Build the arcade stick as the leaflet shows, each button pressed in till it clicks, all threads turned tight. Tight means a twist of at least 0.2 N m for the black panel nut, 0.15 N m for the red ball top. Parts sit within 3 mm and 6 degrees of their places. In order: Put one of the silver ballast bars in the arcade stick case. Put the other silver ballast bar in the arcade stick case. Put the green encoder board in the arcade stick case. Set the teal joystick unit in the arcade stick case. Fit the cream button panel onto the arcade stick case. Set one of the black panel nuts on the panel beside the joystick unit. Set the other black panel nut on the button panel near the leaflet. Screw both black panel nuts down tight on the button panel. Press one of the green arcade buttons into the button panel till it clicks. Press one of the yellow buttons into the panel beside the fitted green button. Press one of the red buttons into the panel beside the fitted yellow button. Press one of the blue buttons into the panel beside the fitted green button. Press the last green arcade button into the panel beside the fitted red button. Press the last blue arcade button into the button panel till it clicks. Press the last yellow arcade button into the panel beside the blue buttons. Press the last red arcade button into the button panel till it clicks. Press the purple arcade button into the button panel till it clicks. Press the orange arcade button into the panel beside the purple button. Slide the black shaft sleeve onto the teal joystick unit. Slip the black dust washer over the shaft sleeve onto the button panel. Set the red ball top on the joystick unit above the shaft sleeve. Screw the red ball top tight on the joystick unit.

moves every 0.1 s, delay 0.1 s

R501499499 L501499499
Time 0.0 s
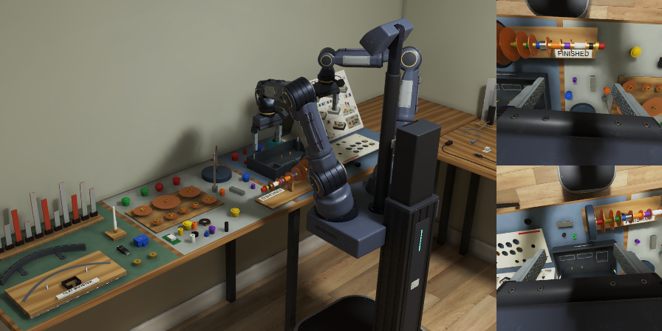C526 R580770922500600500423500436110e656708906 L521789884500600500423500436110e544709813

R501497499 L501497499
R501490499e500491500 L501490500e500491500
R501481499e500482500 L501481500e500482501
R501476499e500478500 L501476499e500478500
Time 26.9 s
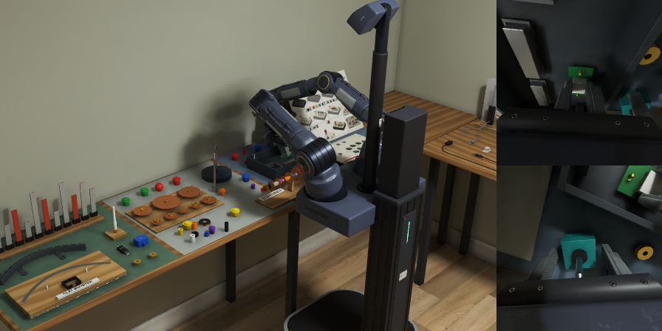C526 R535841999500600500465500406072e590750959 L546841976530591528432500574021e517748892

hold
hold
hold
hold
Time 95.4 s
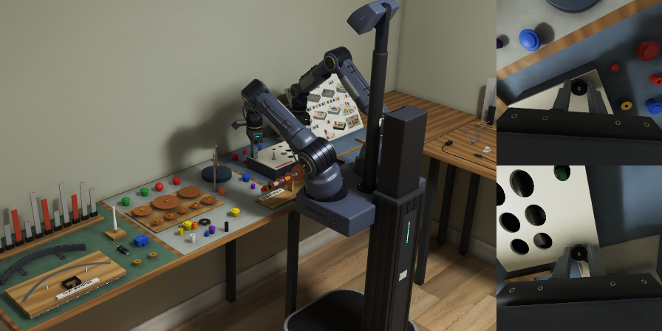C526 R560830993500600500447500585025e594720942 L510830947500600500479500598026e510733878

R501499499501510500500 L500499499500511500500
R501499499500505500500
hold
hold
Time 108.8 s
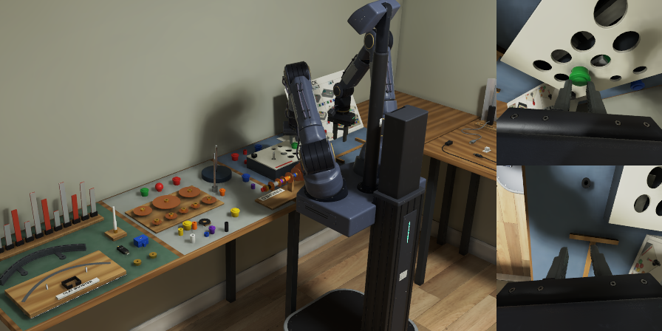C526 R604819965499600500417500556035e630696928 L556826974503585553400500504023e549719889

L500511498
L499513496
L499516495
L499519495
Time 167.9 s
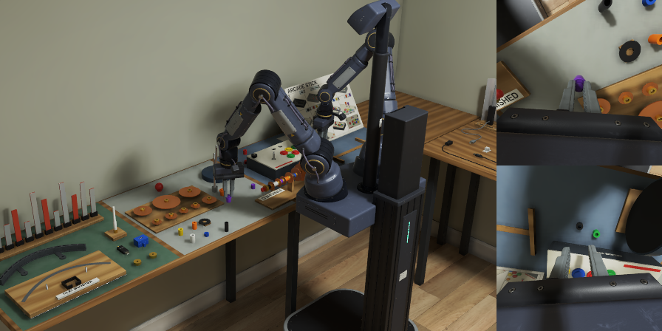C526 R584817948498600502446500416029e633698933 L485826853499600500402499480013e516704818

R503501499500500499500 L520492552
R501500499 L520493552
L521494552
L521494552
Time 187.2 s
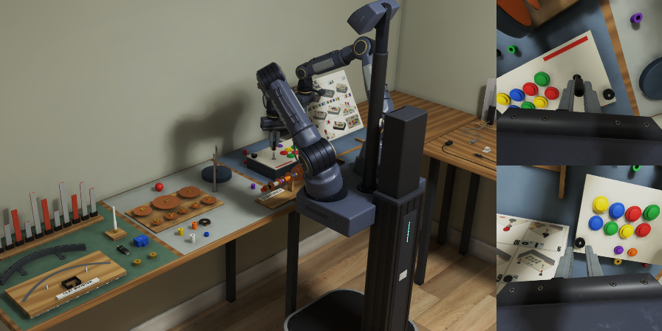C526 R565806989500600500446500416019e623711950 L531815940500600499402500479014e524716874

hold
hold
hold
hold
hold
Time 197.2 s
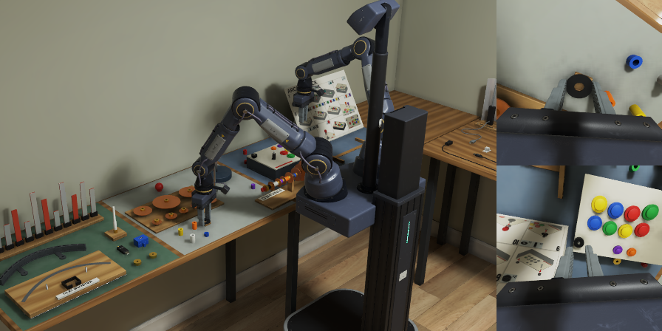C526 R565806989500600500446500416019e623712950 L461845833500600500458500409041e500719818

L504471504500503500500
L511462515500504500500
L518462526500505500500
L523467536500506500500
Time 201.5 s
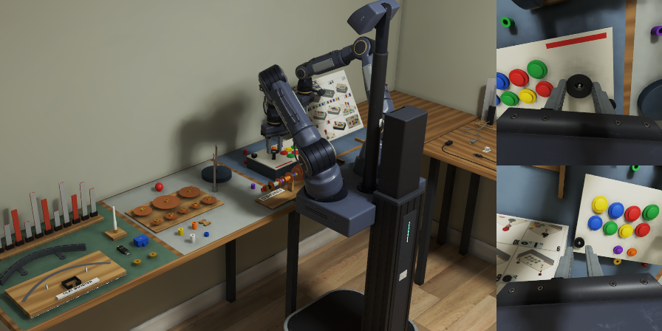C526 R565806989500600500446500416019e623712950 L531823943500600500411500454041e526719879

L500505499
L500505499
L500505499
L500505499
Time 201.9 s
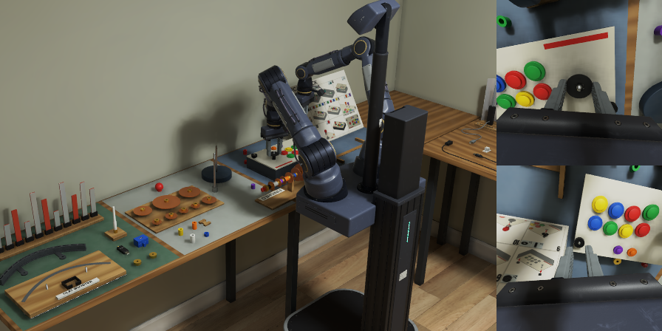C526 R565806989500600500446500416019e623712950 L531826943500600500411500454041e525721880

L500505499
L501505499
L501505498
L500505498
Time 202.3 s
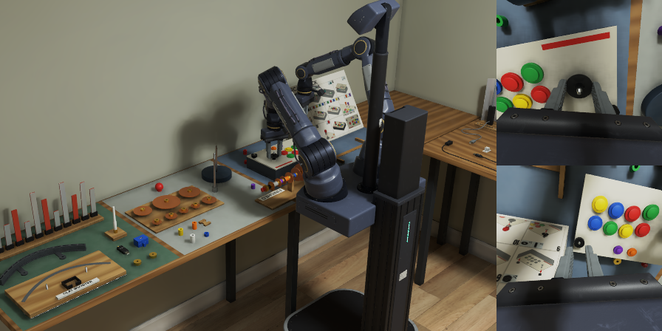C526 R565806989500600500446500416019e623712950 L531828943500600500411500454041e525722881

L500505499
L500505499
L500504499
L500504499
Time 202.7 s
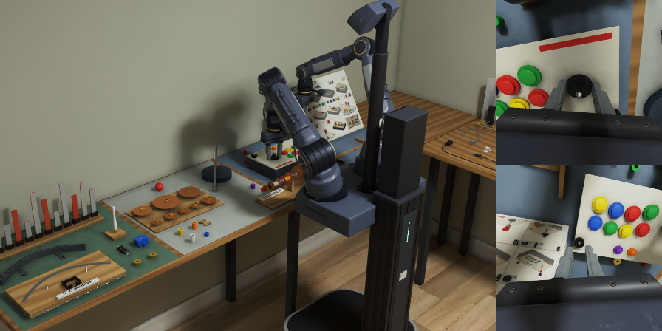C526 R565806989500600500446500416019e623711950 L531831943500600500411500454041e525723882

L500499499
hold
hold
hold
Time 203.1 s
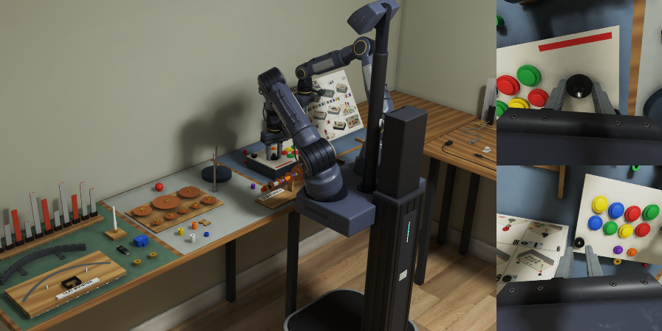C526 R565806989500600500446500416019e623712950 L531831943500600500411500454041e525723882

hold
hold
L500499499500500499512
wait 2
L501496499
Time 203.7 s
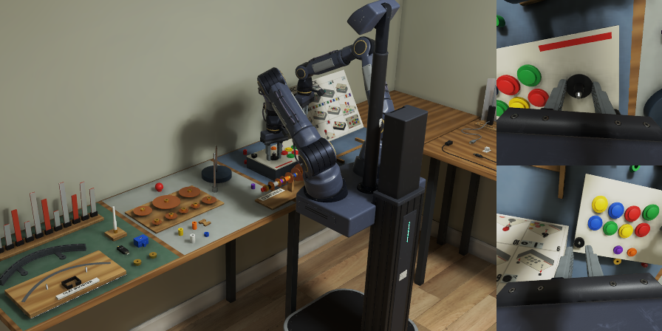C526 R565806989500600500446500416019e623712950 L531831943501600500411500454047e525723882

L500485498501499500500
L498473497501498501497
L489465491501497501500
L478463485502496501500
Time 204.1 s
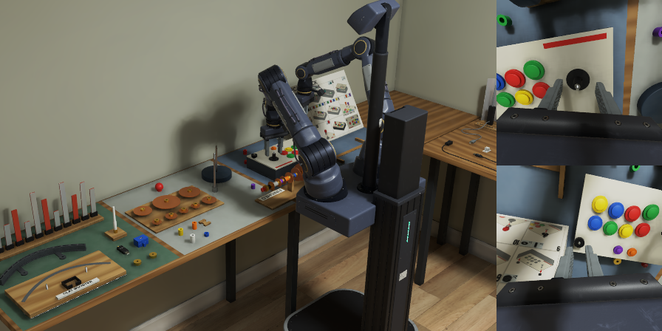C526 R565806989500600500446500416019e623712950 L530823942500600501412500452053e525720879

L465470479503495501500
L456481477502495501500
L451491476502494502500
L450496477503494502500
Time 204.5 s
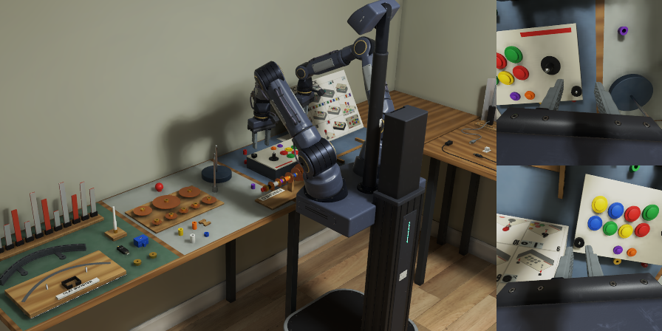C526 R565806989500600500446500416019e623712950 L514812934498600504416501446050e521712866

L449499478503494502500
L448501478502493502500
L449503479502493503500
L448504479503493503500
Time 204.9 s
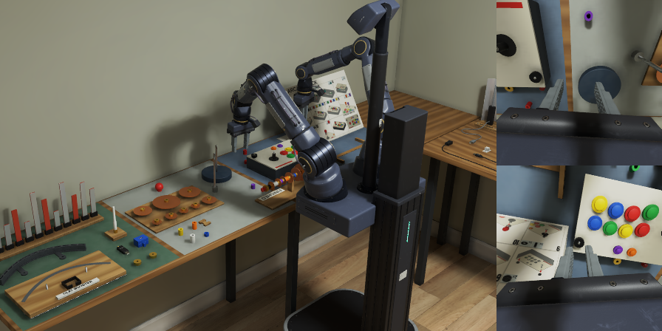C526 R565806989500600500446500416019e623712950 L492812924495600508422501438050e515712857

L449505480503493503500
L449506480503493503500
L449507481503493503500
L449507481503494503500e480516491
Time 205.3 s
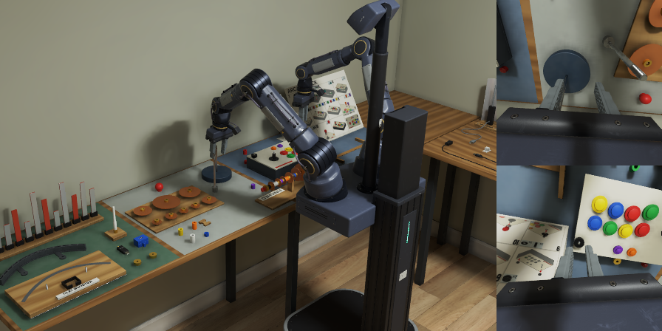C526 R565806989500600500446500416019e623712950 L469815916490599511428501430050e509715852

L449508481502494503500
L450509482502493503500
L449509483502493503500
L449509483502494503500
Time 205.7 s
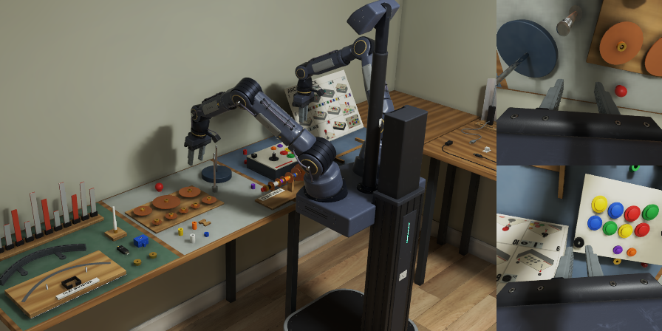C526 R565806989500600500446500416019e623711950 L443819908484598513437500423050e499724848

L448510482502494503500
L450511484502495503500
L453512486502495503500
L457513488502495502500
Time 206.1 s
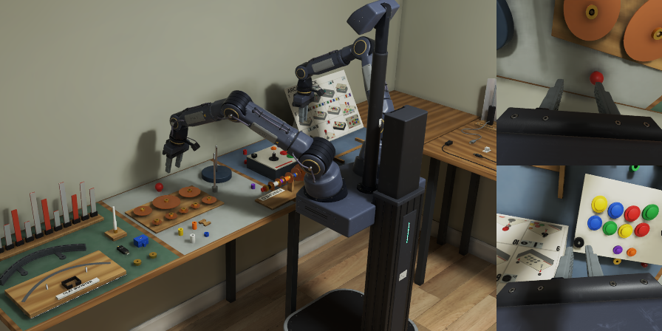C526 R565806989500600500446500416019e623711950 L423824902480597515442500418050e493734848

L470514491501497502500
L484514495
L495507499
L500501500500499501500
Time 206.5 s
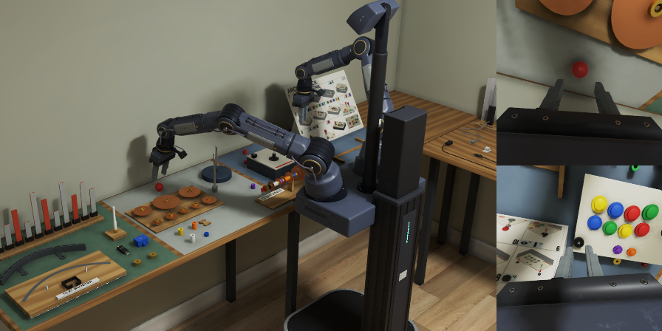C526 R565806989500600500446500416019e623711950 L411830898478596515445500416050e487747849

hold
L501499500
L501501500
L501509500
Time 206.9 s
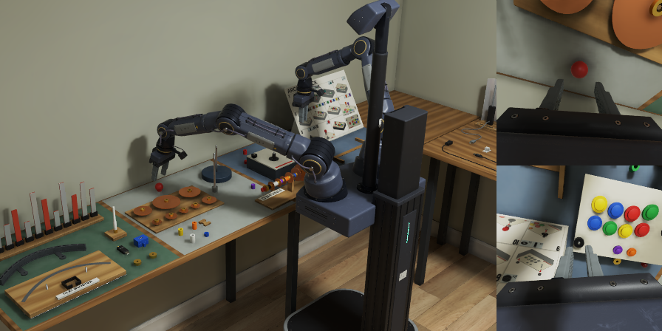C526 R565806989500600500446500416019e623711950 L411830899477596515446500416050e487747850

L500517501
L500522500
L501522500
L501518500501500501500
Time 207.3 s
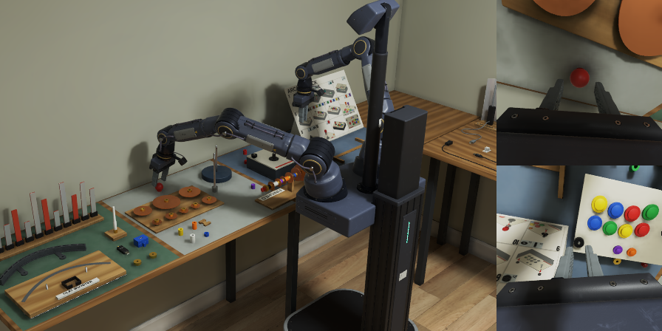C526 R565806989500600500446500416019e623711950 L411838899477596515446500416050e486752851

L501515500
L501509499
hold
hold
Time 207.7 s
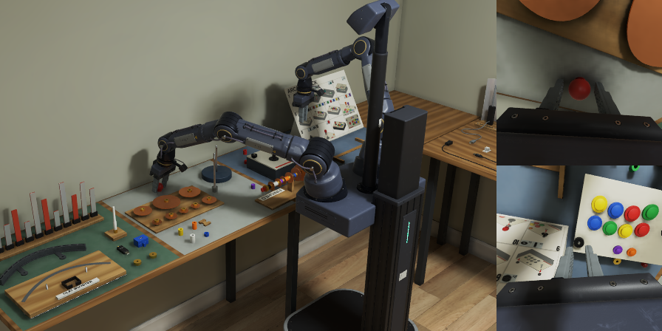C526 R565806989500600500446500416019e623711950 L411844899477596515446500416050e485756851

L501498500500500500480
L501499500
hold
hold
hold
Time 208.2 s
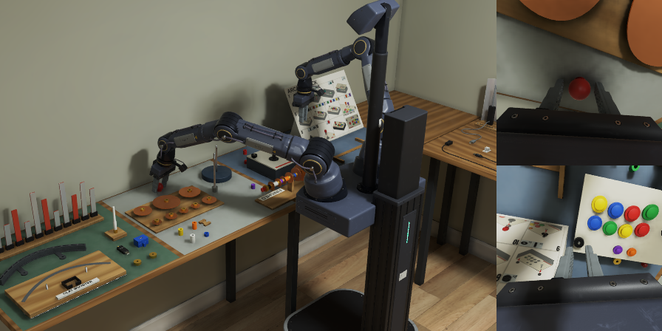C526 R565806989500600500446500416019e623711950 L411844899477596515446500416050e485756851

hold
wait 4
L502498500
hold
L502498500
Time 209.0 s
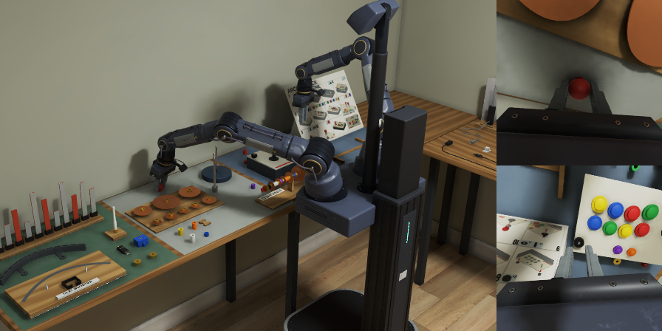C526 R565806989500600500446500416019e623711950 L411844899477596515446500416034e485755851

hold
hold
L504487501500501500500
L510475503500503500500
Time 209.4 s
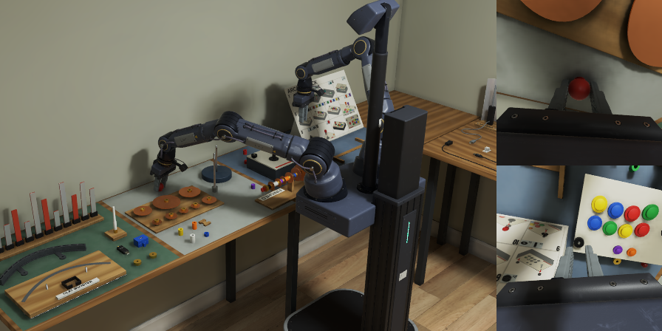C526 R565806989500600500446500416019e623711950 L412844899477596515446500416034e485755851

L523470507500505500500
L536471511500506500500
L544473514500508500500
L547479515500509500500e515467496
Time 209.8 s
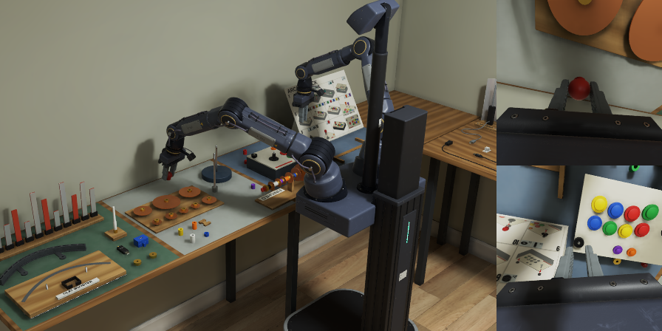C526 R565806989500600500446500416019e623711950 L423831903478596517439500420034e490741849

L549483517500509500500e516471497
L550484517500509500500
L549486517500509499500
L551488517500510499500
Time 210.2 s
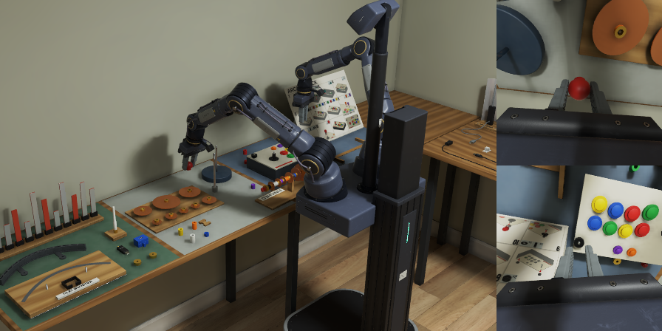C526 R565806989500600500446500416019e623712950 L444824910480596520429500430034e497726848

L550490517500510500500
L550490518500510500500
L550491518500510499500
L551492518500511500500
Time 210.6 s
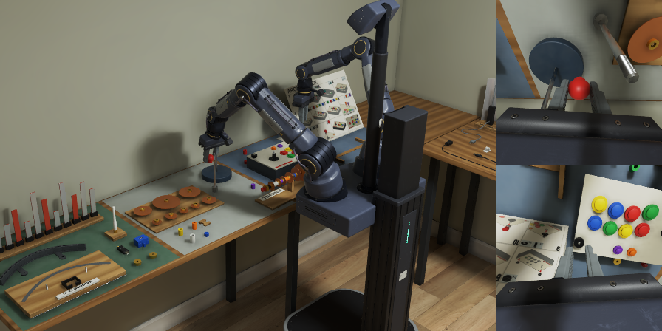C526 R565806989500600500446500416019e623712950 L466820918483596523419500441034e505717849

L550493518500510500500
L550494519500510500500
L551495519500510500500
L550495518500510500500
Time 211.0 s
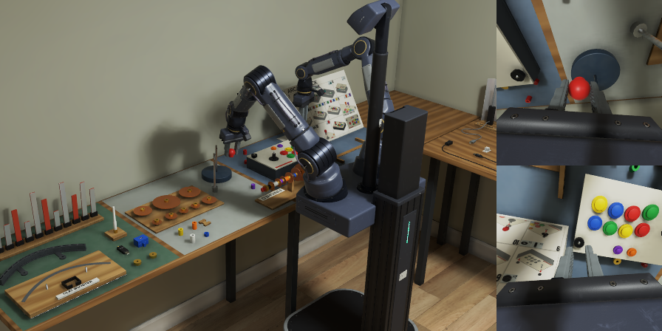C526 R565806989500600500446500416019e623712950 L488817926487596525411500454034e512712852

L550496519500510499500
L549497519500509499500
L549497519500508500500e512499516
L549497519500508500500
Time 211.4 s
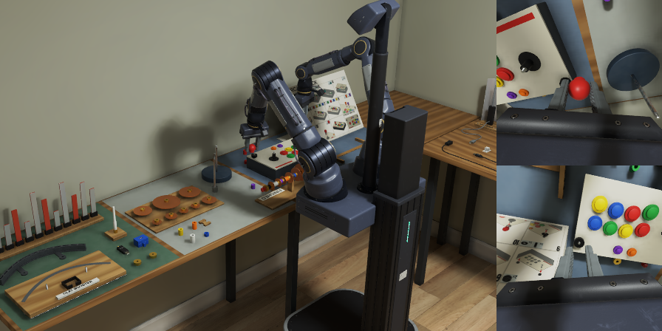C526 R565806989500600500446500416019e623712950 L509816935491596526405500467034e519709858

L548499518500508500500
L543501516500507500500
L529505511500504500500
L517507506501502499500
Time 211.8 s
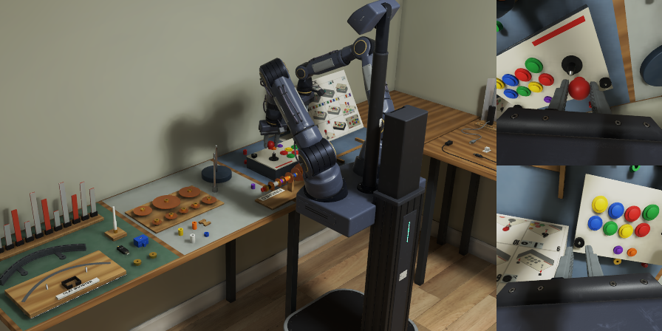C526 R565806989500600500446500416019e623711950 L529816942493596527403499478034e526709866

L508506502
L502502499500501500500
hold
L500499499500500500500
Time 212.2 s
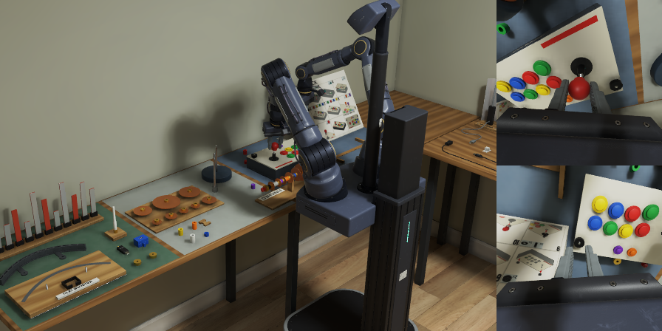C526 R565806989500600500446500416019e623711950 L532818944494596527402500479034e527710869

hold
hold
L499499498
hold
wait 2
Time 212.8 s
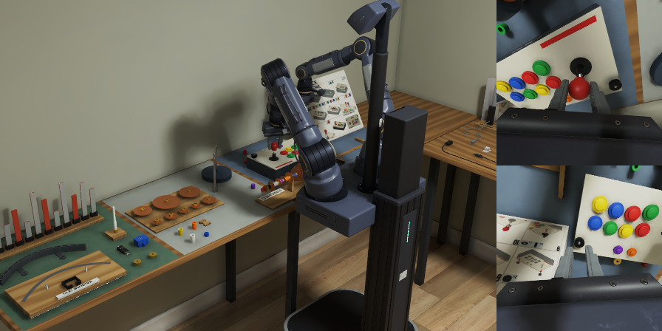C526 R565806989500600500446500416019e623711950 L531818943494596527402500479034e527710869

L500501499
L499502499
L499503499
L499504499
L500504499
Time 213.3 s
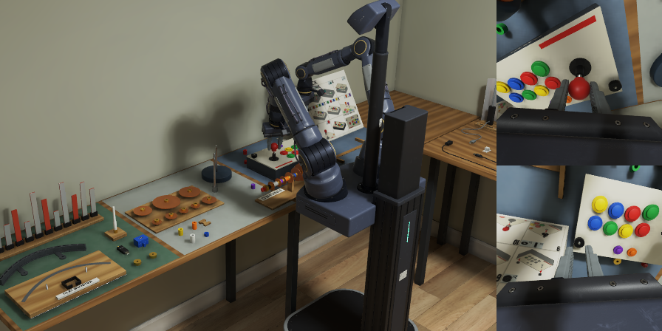C526 R565806989500600500446500416019e623711950 L531819943494596527402500479034e527711869

L500504499
L500504499
L500504499
L500502499
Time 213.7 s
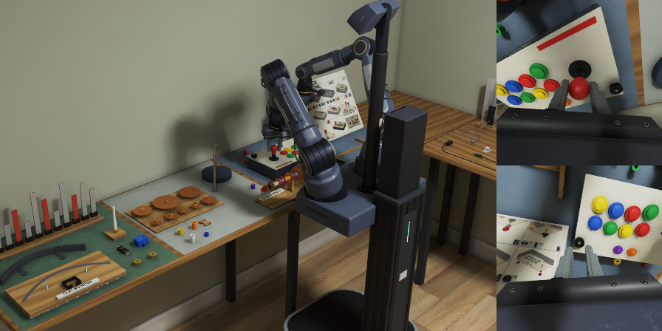C526 R565806989500600500446500416019e623711950 L531821944494596527402500479034e527712870

L500499499
hold
hold
hold
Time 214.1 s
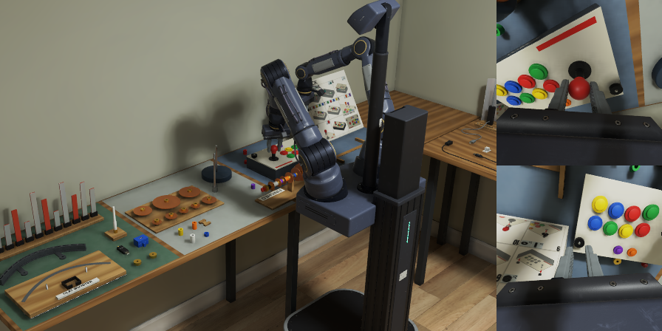C526 R565806989500600500446500416019e623712950 L531821944494596527402500479034e527712870

hold
hold
L501499499500500500510
L501499499500500500509
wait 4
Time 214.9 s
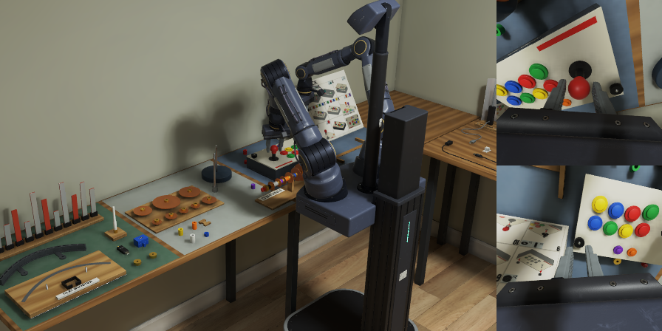C526 R565806989500600500446500416019e623711950 L531821944494596527402500479043e527712870

L500500499499500500500
L500500498496500500500
L500499498493500499500
L500499498490500498500
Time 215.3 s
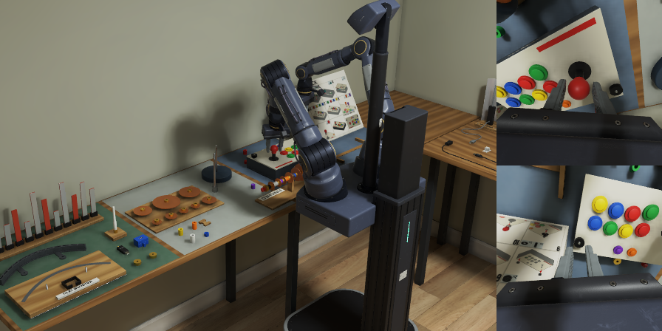C526 R565806989500600500446500416019e623711950 L531821943495597523402499479043e527712871

L501499498488500497500
L501499498488500497500
L501499498490500498500
L501499498492500498500
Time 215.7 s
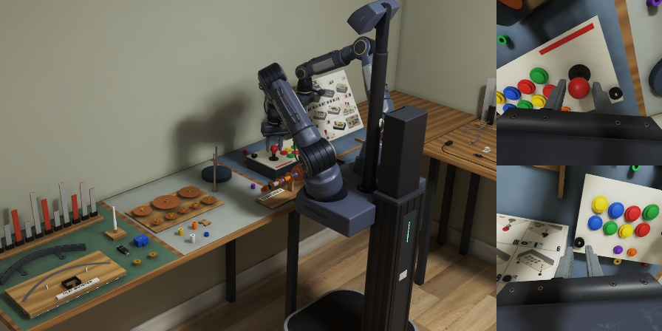C526 R565806989500600500446500416019e623711950 L531821943498600506402500479043e525716875

L501499499495500499500
hold
L500499499
hold
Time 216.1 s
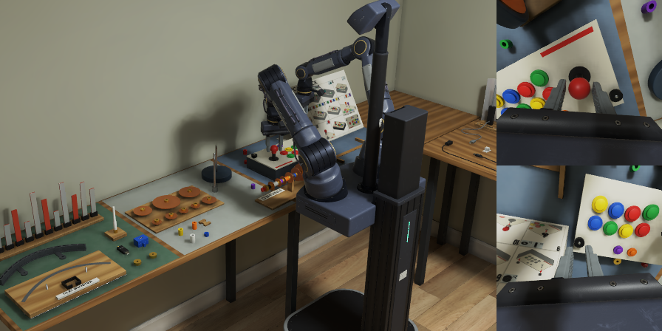C526 R565806989500600500446500416019e623711950 L531821943500600500402500479043e525719878

hold
L500500499
L500501499500496500500
L500501498500477500500
L500499499500456500500
L501499499500447500500
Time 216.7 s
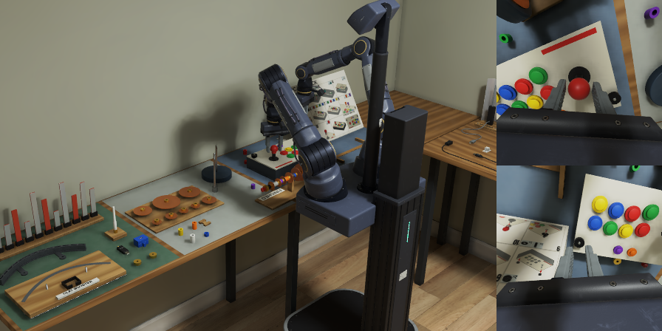C526 R565806989500600500446500416019e623711950 L531822943500600500406500465043e526718878

L501499499500444500500
L500499499500445500500
L500499499501445501500
L500499499501445501500
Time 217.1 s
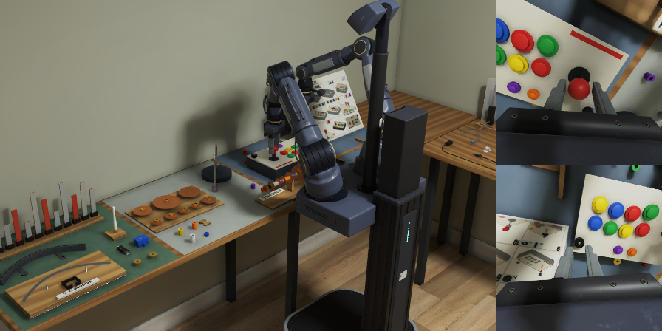C526 R565806989500600500446500416019e623711950 L531822943500600499461499408043e534716880

L500499499500445500500e515498505
L500499499500444500500
L500500499500445500500
L501500498500445500500
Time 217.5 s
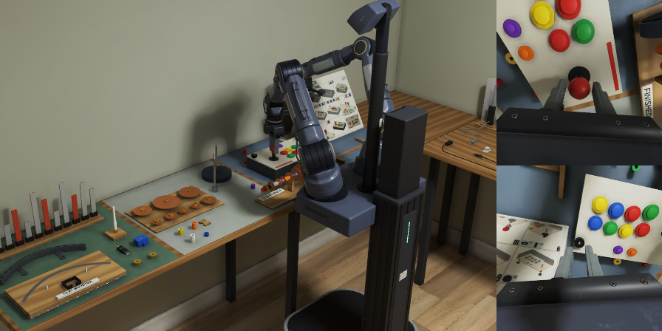C526 R565806989500600500446500416019e623711950 L531821943500600500542500409043e542714882

L500500499500444501500
L500499499501444501500
L500499499501448500487
L500499498500461500500
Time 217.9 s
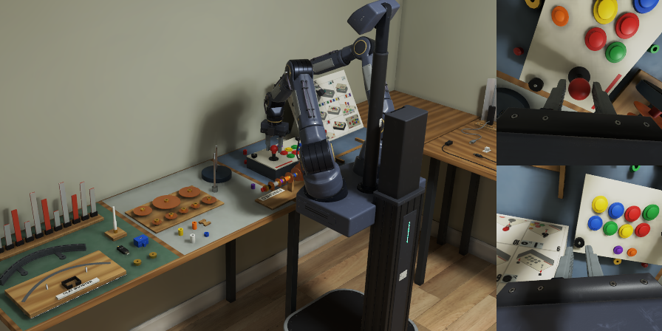C526 R565806989500600500446500416019e623711950 L531822943500600500596500470043e551714885

L500499499500478500500
L500499499500489500500
hold
hold
